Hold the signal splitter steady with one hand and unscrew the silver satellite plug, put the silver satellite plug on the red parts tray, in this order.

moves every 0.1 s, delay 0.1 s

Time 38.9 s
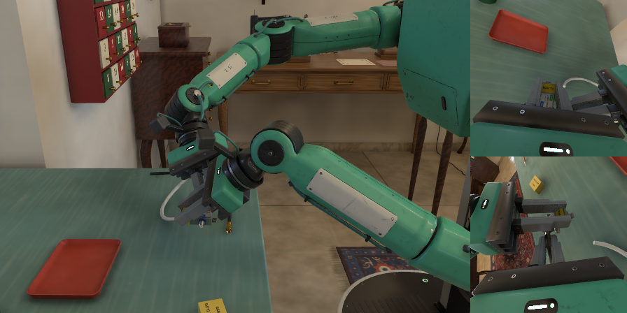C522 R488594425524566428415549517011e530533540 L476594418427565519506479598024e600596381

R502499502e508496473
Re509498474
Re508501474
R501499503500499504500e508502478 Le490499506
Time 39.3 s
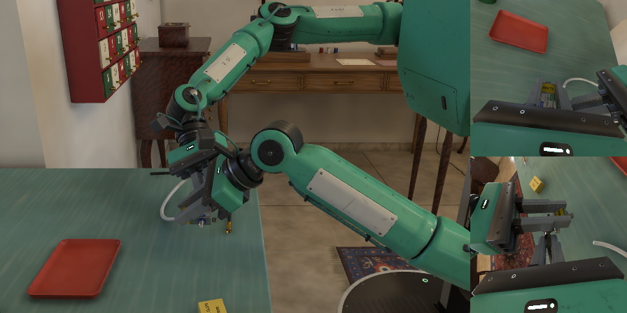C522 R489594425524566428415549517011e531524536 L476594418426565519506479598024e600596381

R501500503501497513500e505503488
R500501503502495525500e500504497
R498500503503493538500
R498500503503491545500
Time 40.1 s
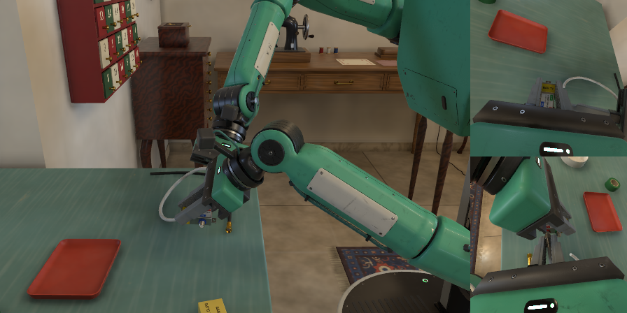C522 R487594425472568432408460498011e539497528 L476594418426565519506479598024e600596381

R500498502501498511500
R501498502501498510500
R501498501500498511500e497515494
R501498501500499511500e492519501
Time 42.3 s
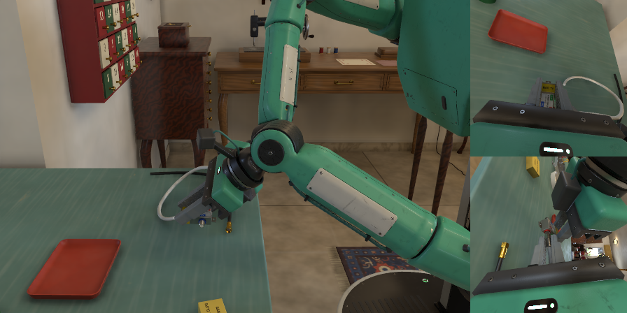C522 R486593425439532427473406481012e540502523 L476594418426565519506479598024e600596381

hold
R503500501499501493500e490517510
R502500502498503483500
R501501504497507471500
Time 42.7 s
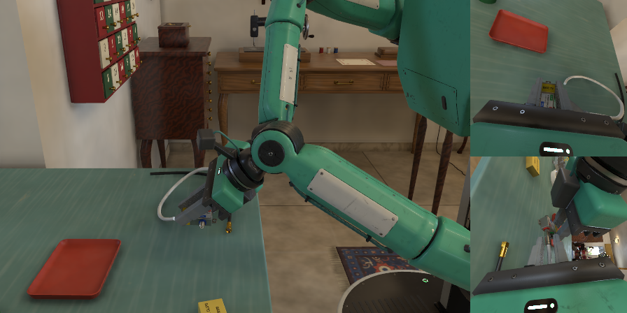C522 R486593426440536428466408482019e539501526 L476594418427565519506479598024e600596381

R502501503497509461500
R504500502497509456500
R505500501496509454500
R504500501496510454500
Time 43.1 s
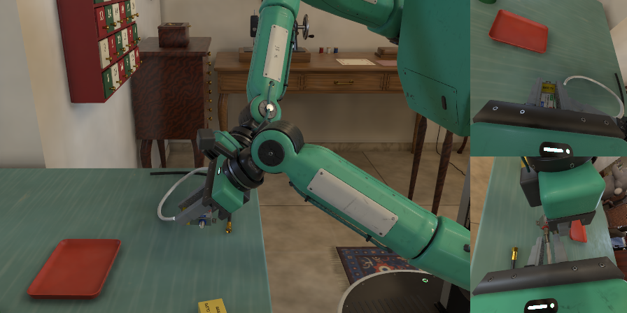C522 R486594427460562432420441493019e540496529 L476594418427565519506479598024e600596381

R505499500496510454500e498522488
R506499500496509454500e489539496
R505501502497509454500e483556503
R505501502497509454500e482571504
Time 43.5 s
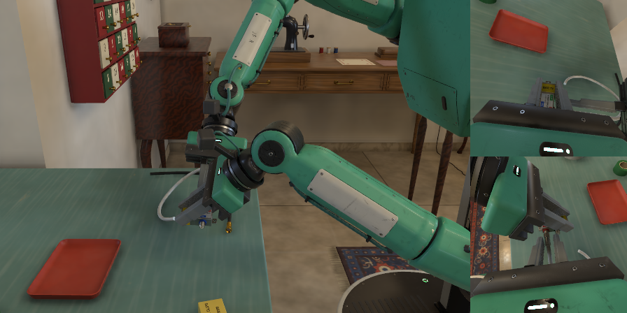C522 R488593426498573431400505508019e537503529 L476594418427565519506479598024e600596381

R506501502497509454500e486583499
R506501501498508461500e494583491 Le489499507
R508502499499506470500e503573483
R510502499499503482500e507556480
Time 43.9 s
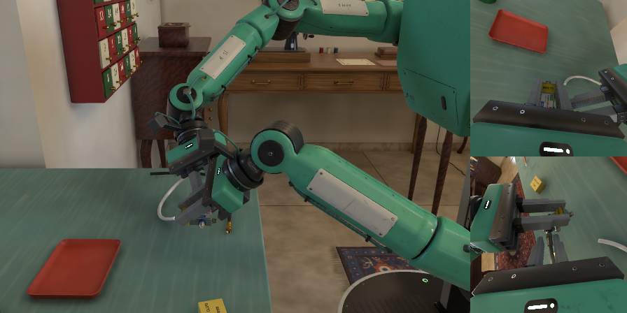C522 R489593425531561427423561519019e532525532 L476594418427565519506479598024e600596381

R509502500499501492500
R510502502
hold
R512502501500498500481
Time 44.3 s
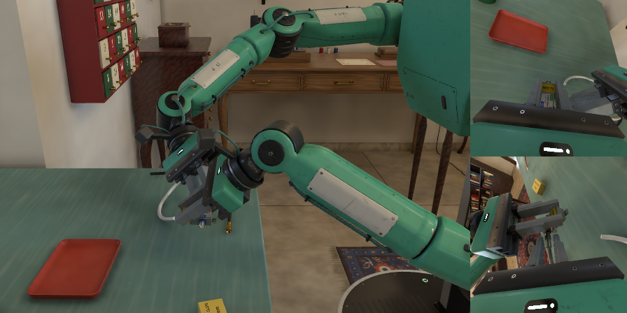C522 R488594425535557426431569520019e532528532 L476594418427565519506479598024e600596381

hold
hold
hold
hold
R508502502501498506500
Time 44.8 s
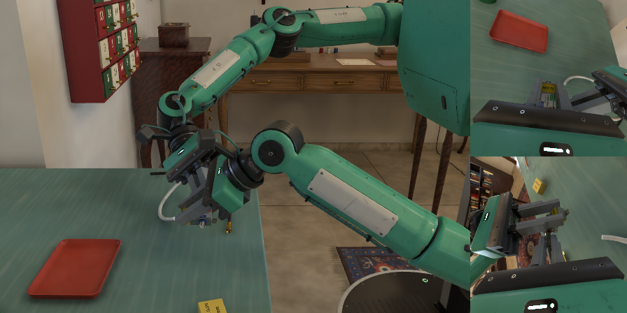C522 R488594425535557426430569520010e532528532 L476594418427565519506479598024e600596381

R504502502501497516500e502512493
R503502502502494528500e499503500
R502502502503491538500
R500501502503490544500
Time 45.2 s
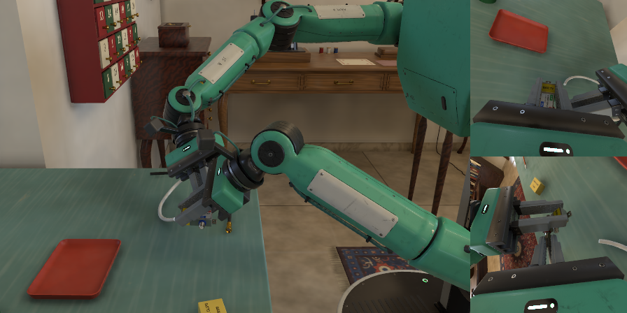C522 R488594425520567429412544516010e531519537 L476594418427566519507479598024e600596380

R499500502504490546500
R498500502504490546500
R498499501504490545500
R499498501503492535500
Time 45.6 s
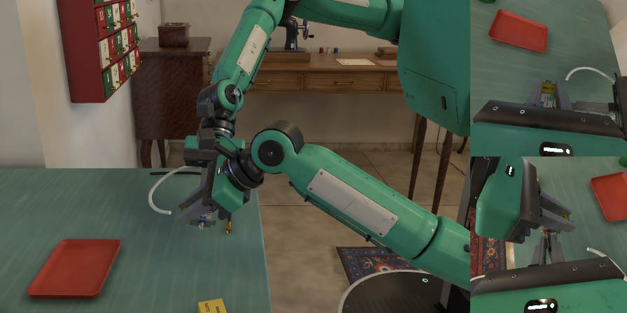C522 R487595425482572433402478503010e537500531 L476594418427565519507479598024e600596381

R500497500502495522500
R500497500501498514500
R500497501500498511500e498514493
R500497500500498511500e490521503
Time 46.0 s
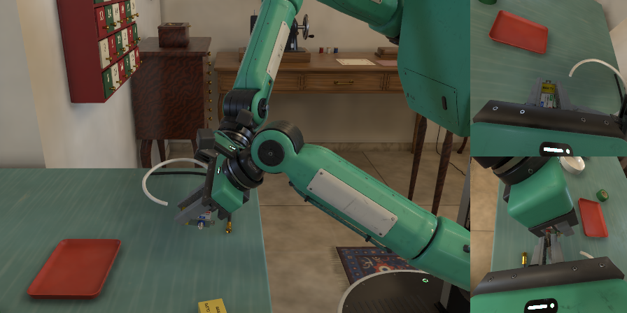C522 R487594425465565433415448494010e545492521 L475594418426565519506479598024e599596381

R500498501500499511500
R499498501500499510500e490521503
R499498501500498511500
R499498501500497517500e490523501
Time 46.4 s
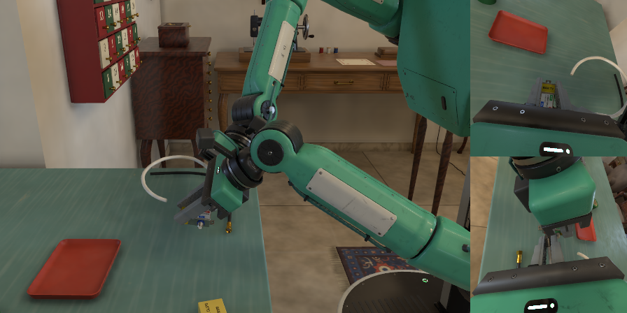C522 R487594425457560432424435491010e544493522 L475593418426565519506479598024e599596381

R498497501501494531500e489528500
R498496501502493537500e485536503
R498497501502494532500e483539508
R498498501501497521500e484536509
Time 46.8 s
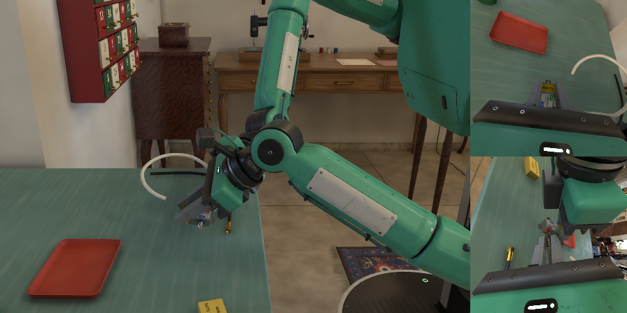C522 R487594425443540428460410482010e541500522 L475593418426565519506479598024e599596381

R499498502499499510500
R499498501499501503500
R499498501
hold
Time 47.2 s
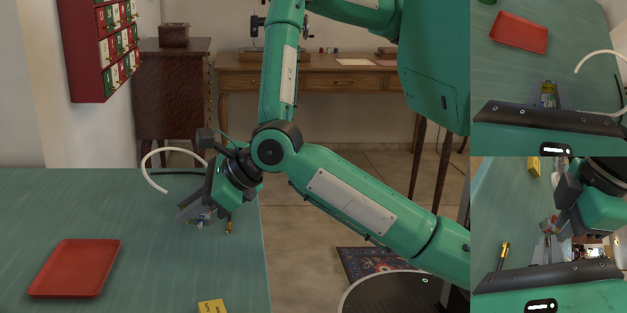C522 R487593425440532427473406480010e540502523 L475593418426565518506479598024e600596381

hold
hold
hold
hold
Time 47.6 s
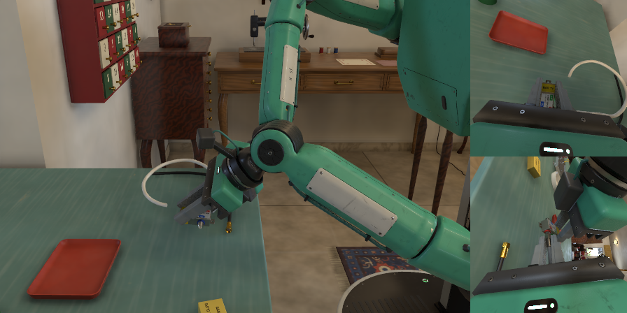C522 R487593425440532427473406480010e540502523 L475593418426565519506479598024e600596381

hold
hold
hold
hold
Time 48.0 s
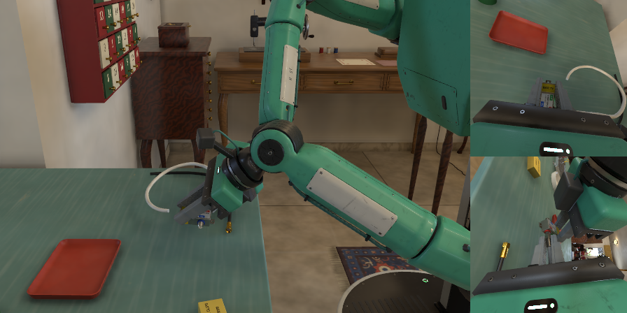C522 R487593425440532427473406480010e540502523 L475593418426565519506479598024e600596381

hold
hold
hold
hold
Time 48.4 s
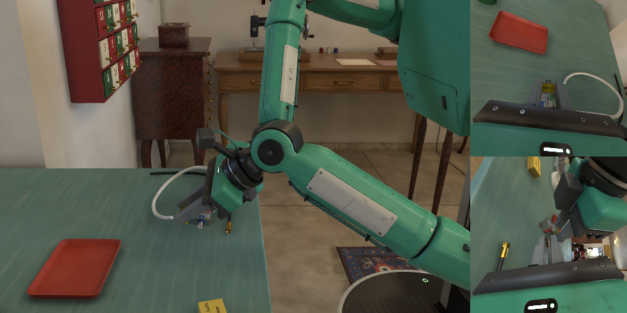C522 R487593425440532427473406480010e540502523 L475593418426565519506479598024e600596381

hold
hold
hold
hold
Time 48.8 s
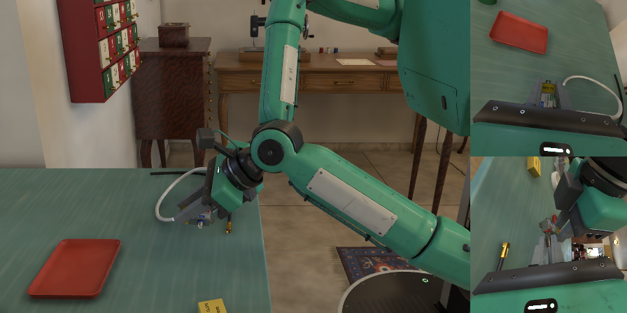C522 R487593425440532427473406480010e540502523 L475593418426565519506479598024e600596381

hold
R499498502
R499498504e491518509
R499497505e488520514
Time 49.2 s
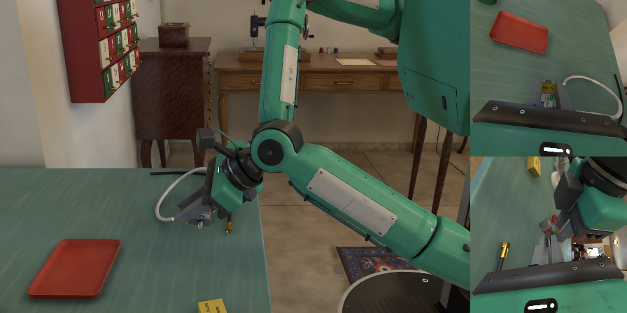C522 R487593425440532427473406480010e540503524 L475593418426565519506479598024e599596381

R498497507e488519515
R499497507e490518511
R502500501500500500500e497514499 L502500501500500500500
hold
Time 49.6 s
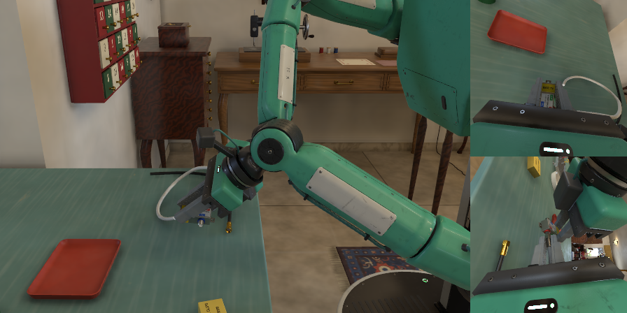C522 R487593426440532427473406480010e538504526 L475593419426565519505478597024e599596381

hold
hold
R501500502
hold
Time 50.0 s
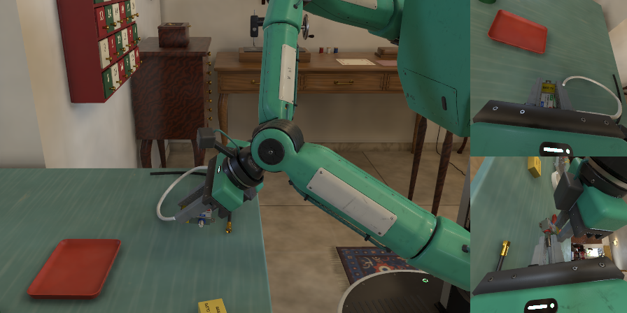C522 R487593426440532427474406480010e538503526 L475593419426565519506478597024e599596381

R501500501500500500510
R502500501500501500508
hold
hold
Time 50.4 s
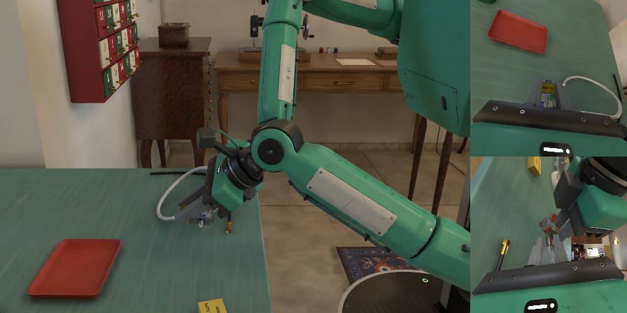C522 R487593426439533428473406480018e539503525 L476593418426565519506478597024e599596381

R501499500499500498500
R500499500498503489500e488519515
R499499502497506479500e486517522
R499500504497508467500
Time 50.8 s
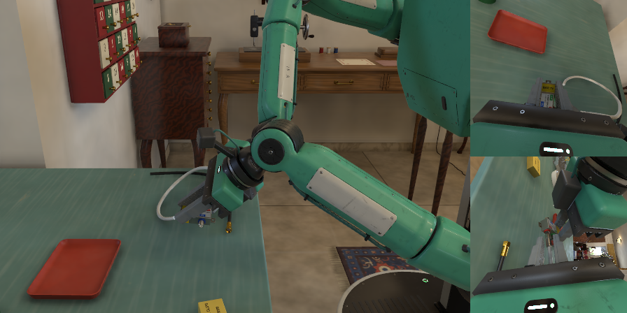C522 R486593426440536428467407482018e537504528 L476593418426565519506478597024e599596381

R502501503496509458500
R504500501496510455500 L502499500
R505500500496510455500
R504498499496509459500e509504477
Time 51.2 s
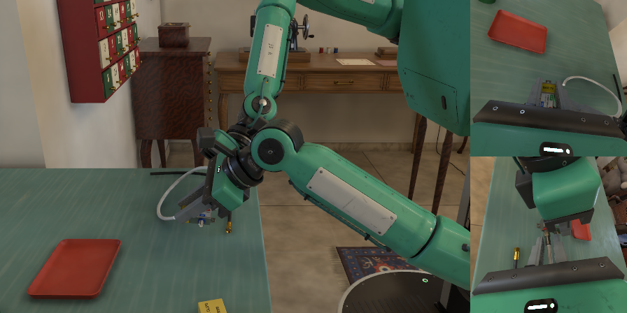C522 R486594427463564433416446495018e540496529 L476593418426565519506478597024e600596381

R504499501497508462500e500520484
R504501503498507462500e491535494
R505501503498508458500e484552501
R505501502497509455500e482567504
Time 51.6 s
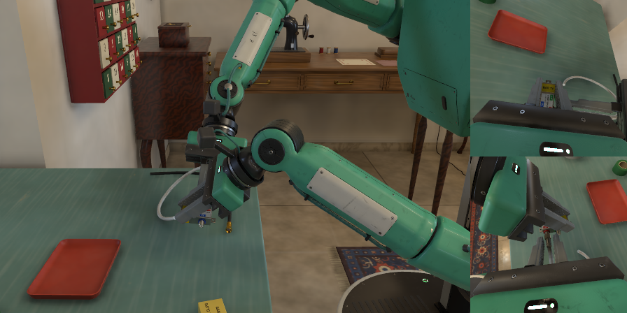C522 R487593426496573432400502508018e538501528 L476593418426565519506478597024e599596381

R506501501497510454500e483582501
R505500501497509459500e491583495
R509502500498506467500e501578485 Le489500506
R511503499499503479500e506562479
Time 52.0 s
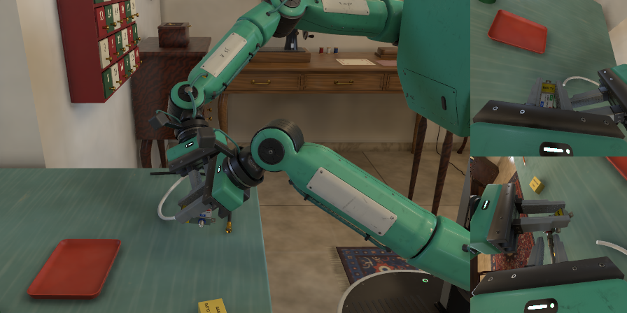C522 R488593426530562427422560519018e533523531 L476593419426565519506478597024e599596381

Re507544480
R511502501
R512502501500499499500
hold
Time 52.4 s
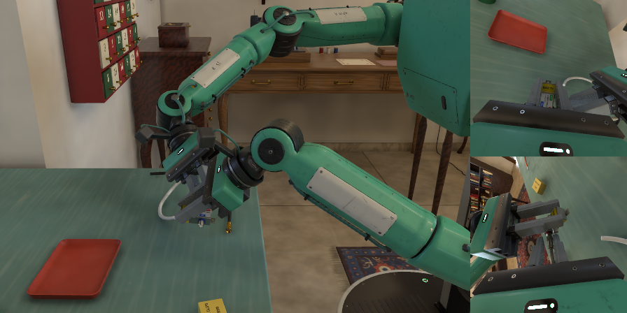C522 R488593425535557426431569520018e533528531 L476593419426565519506478597024e600596381

R511503501
hold
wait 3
R512503502
hold
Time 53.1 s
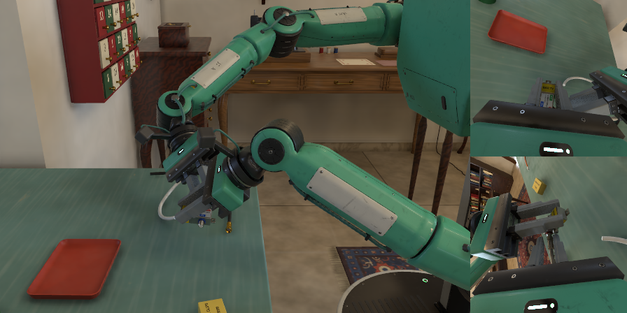C522 R488593425536557426431569520018e533528531 L476593418426565519506478597024e600596381

R511503502
hold
hold
R511503502500499499482
hold
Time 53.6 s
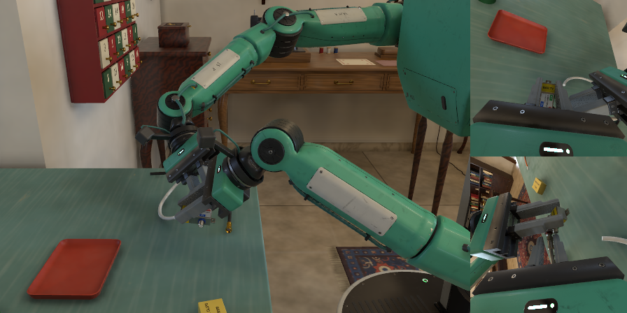C522 R488594425535557426431569520018e533528531 L476593418426565519506478597024e600596381

R512502502
hold
R511502501500498501500
R507502502501497509500
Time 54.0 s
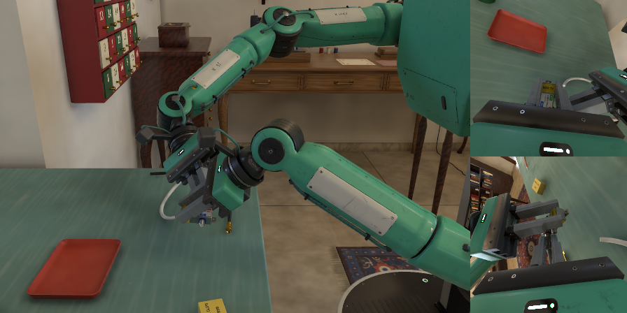C522 R488594425535557426431569521011e533528531 L476593419427565519506478597024e600596381

R504501503502496519500e502508496 Le490500507
R503502503503493531500e499501506
R502502503503491541500
R500500502503489545500
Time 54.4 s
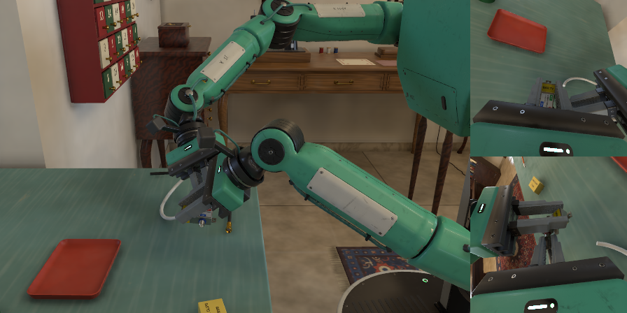C522 R488594425518569430410540517011e531518538 L476593419427565520506478597024e600596381

R499499502503489546500
R499499501504490546500
R499498501504490544500
R500497501503493531500
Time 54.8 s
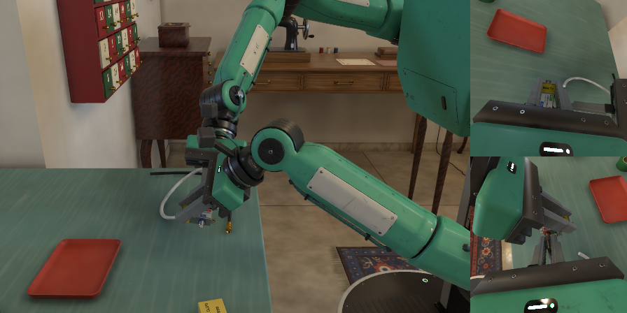C522 R487595425479571433403474503011e538498530 L476593419427565520506478597024e599596381

R501497501501496518500
R501498502501498512500
R501498502500498511500e497514495
R501497500500498510500e489520507
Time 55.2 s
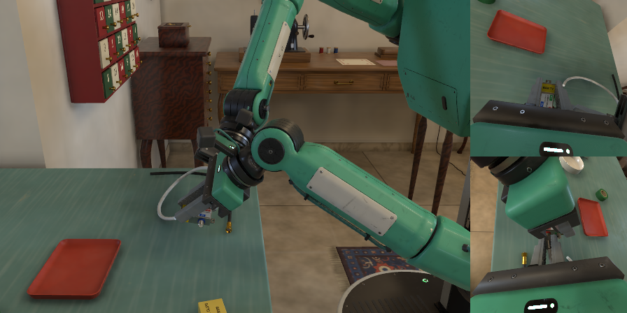C522 R487594426465565433414449495011e545492521 L475593419426565519506478597024e599596381

R501498502501498510500e486523509
R500498502501498510500
R500498502500498510500
R500497502500498512500e492519500
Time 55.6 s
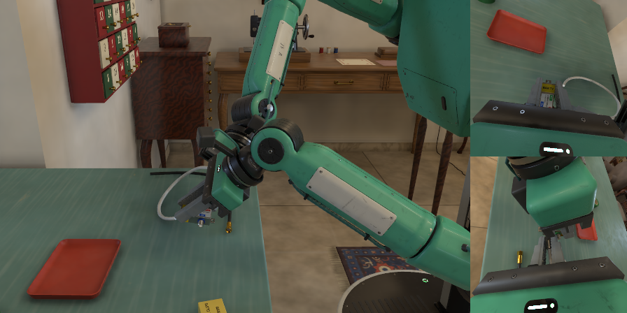C522 R487594425458560432423437492011e544493522 L475593419426565519506478597024e599596381

R500497502501496524500e490523502
R499497502502493536500e486533503
R499497502502493536500e483539507
R499497503502495528500e483538510
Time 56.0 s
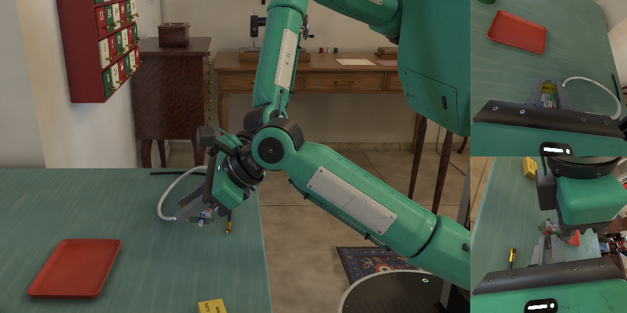C522 R487594425444542429454413485011e541500523 L476593419426565519506478597024e599596381

R500497503501498516500
hold
hold
R500498502499500501500
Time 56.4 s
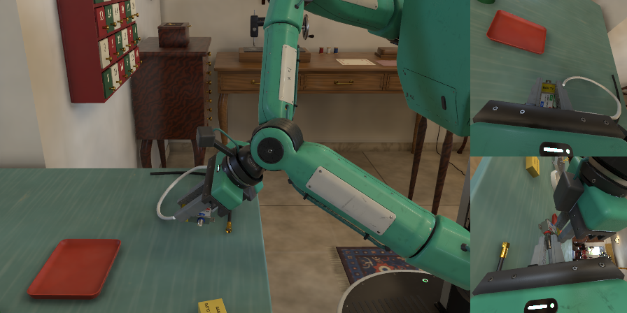C522 R486593426439533428472406482011e539503524 L475593419426565519506478597024e599596381

hold
hold
R502500502500500500500
hold
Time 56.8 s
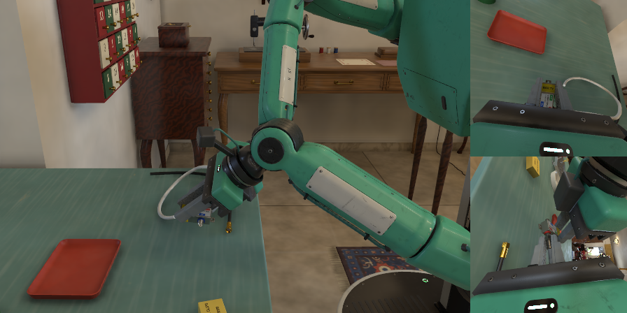C522 R486593426439532427472406481011e539503524 L475593419426565519505478597024e599596381

hold
R501499502
R501499502500500500510
R501499502500500500508
hold
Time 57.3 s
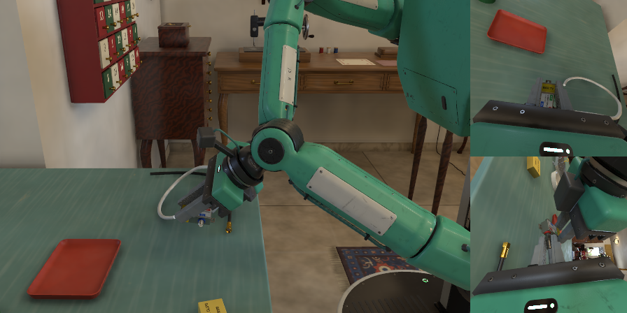C522 R486593426439532427473406481021e539503524 L476593419426565519505478597024e599596381

hold
hold
R502500501498503493500e491517510
R501499502498505484500e486518521
